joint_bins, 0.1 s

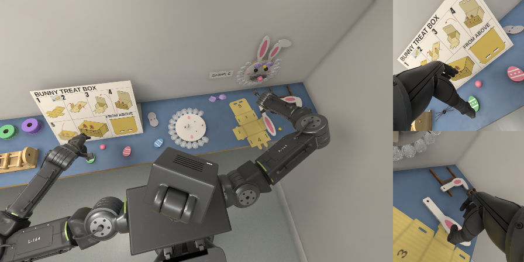R joints -47 116 12 93 66 -60 113, 460 -566 88, -1 0 -100, 19 -98 0, 23, tips 14 15 91, 14 64 91, 5 37 63, -9 34 56, -18 33 50. L joints 119 102 -124 138 58 -62 44, 391 347 154, 0 0 -100, -100 0 0, 81, tips 13 10 103, 18 -89 104, 3 -90 105, -11 -90 102, -24 -88 86. Torso joints 764. Base. Camera 21 -7 1019, 38 -14 -91, -21 -98 7

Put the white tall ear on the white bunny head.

116 132 132 118 134 131 132 75 128 128 128 128 128 128 128 128 128 128 128 128 128 128 128 128 128 128 128 128 128 128 255 128 128 128 128 128 128 128 128 128 128 128 128 128 128 128 128 128 128 128
